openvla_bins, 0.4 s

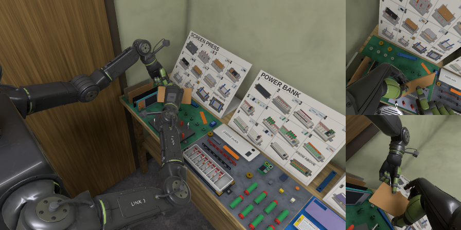R 2 -91 1055, 16 -5 99, 6 -100 -6, 58, tips 15 -3 124, 15 97 126, 6 44 74, -10 40 66, -22 39 60. L -21 -125 1094, 41 91 0, -17 7 -98, 0, tips 15 -41 125, 24 -55 125, 6 -54 126, -10 -43 56, -22 -42 51. Base. Camera 862, 1 -70 -72

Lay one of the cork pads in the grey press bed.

131 126 151 125 127 129 155 128 128 128 128 128 128 128 128 128 128 128 128 128 128 128 128 128 129 128 128 128 0 128 128 128 128 128 128 128 128 128 128 128 128 128 128 128 128 128 128
